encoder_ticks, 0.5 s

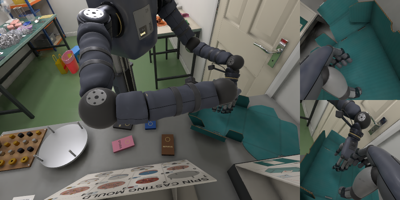R joints 73 47 -84 95 113 -49 -52, 518 -100 185, 2 18 -98, 10 98 18, 62, tips 15 9 124, 21 86 126, 4 86 125, -12 87 122, -28 89 109. L joints 33 16 -38 81 58 -72 -46, 530 39 33, 0 0 -100, -22 98 1, 62, tips 15 -8 124, 21 -85 125, 4 -86 125, -12 -87 122, -28 -88 109. Torso joints 760. Base. Camera 528 -570 634, -42 56 -71, 85 53 -9
2877,2588,1091,3133,3339,1491,1458,62,15,9,124,21,86,126,4,86,125,-12,87,122,-28,89,109,2423,2229,1613,2965,2704,1224,1520,62,15,-8,124,21,-85,125,4,-86,125,-12,-87,122,-28,-88,109,760,0,0,2048

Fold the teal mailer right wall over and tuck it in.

2884,2587,1088,3134,3331,1487,1469,62,15,8,124,21,86,126,4,86,125,-12,88,122,-28,89,109,2449,2249,1627,3029,2720,1166,1569,64,15,-8,124,21,-86,125,4,-86,125,-12,-87,122,-28,-88,109,761,0,0,2048
